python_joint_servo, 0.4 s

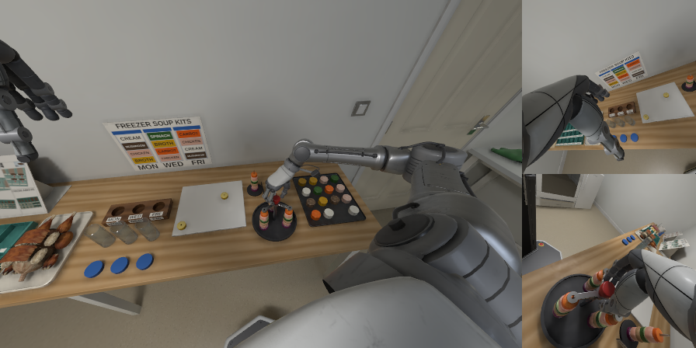R joints 26 74 -39 119 100 -58 -53, 483 -319 180, 1 -1 -100, 3 100 -1, 37, tips 14 24 134, 26 77 135, 7 77 135, -11 43 71. L joints 112 67 -61 114 -87 97 -107, 473 118 636, 0 0 -100, -100 0 0, 104, tips 9 10 133, 25 -112 135, 6 -113 135, -11 -113 131. Torso joints 922. Base. Head -29 44. Camera 126 -42 764, 62 -35 -70, -49 -87 0
right.servo_j([0.453, 1.299, -0.688, 2.071, 1.747, -1.021, -0.924])
right.gripper.move(0.037)
right.move_thumb(0.014, 0.024, 0.134)
right.move_index(0.026, 0.077, 0.135)
right.move_middle(0.007, 0.077, 0.135)
right.move_ring(-0.011, 0.043, 0.071)
left.servo_j([1.953, 1.165, -1.064, 1.985, -1.515, 1.696, -1.868])
left.gripper.move(0.104)
left.move_thumb(0.009, 0.010, 0.133)
left.move_index(0.025, -0.112, 0.135)
left.move_middle(0.006, -0.113, 0.135)
left.move_ring(-0.011, -0.113, 0.131)
torso.move(0.922)
base.move(0.000, 0.000, 0.000)
head.move(-0.511, 0.776)

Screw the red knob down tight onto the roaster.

right.servo_j([0.647, 1.151, -0.761, 1.890, 1.902, -1.496, -1.512])
right.gripper.move(0.027)
right.move_thumb(0.015, 0.029, 0.134)
right.move_index(0.026, 0.072, 0.135)
right.move_middle(0.007, 0.073, 0.135)
left.servo_j([1.955, 1.166, -1.063, 1.987, -1.513, 1.697, -1.866])
